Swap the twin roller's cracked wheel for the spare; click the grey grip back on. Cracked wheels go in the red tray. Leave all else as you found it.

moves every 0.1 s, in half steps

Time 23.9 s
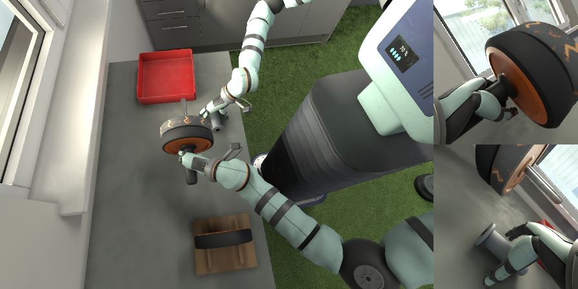C567 R496664349501600495401500486081t512493604i518587605m503587605e543601423 L473646304460583538589545494000t516471605i517465576m504474565e564600237

R502462499
R502434499500498500500e483468513
R502412499501492502500e479452521
R503410503499480502500
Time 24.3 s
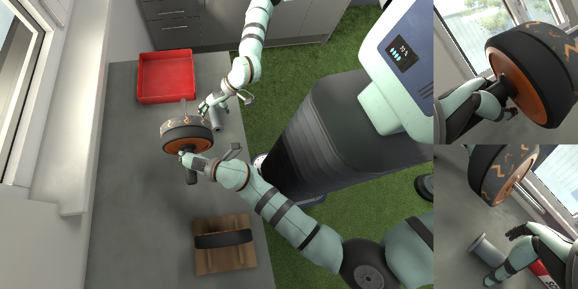C567 R495652349500600495401499483081t512492604i518587605m503587605e540595426 L473646304460583538589545494000t516471605i517465576m504474565e564600237

R504418505497470503500
R504428505497466503500
R502434506497466505500
R501436502495464506500
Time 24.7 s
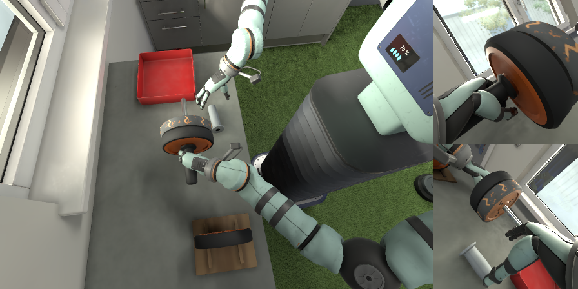C567 R495636350499600492408496460081t512492604i518587605m503587605e539582433 L473646304460583538589545494000t516471605i517465576m504474565e564599237

R498438501495464504500
R494444495497464503500
R492450488497464503500
R488454481495466506500
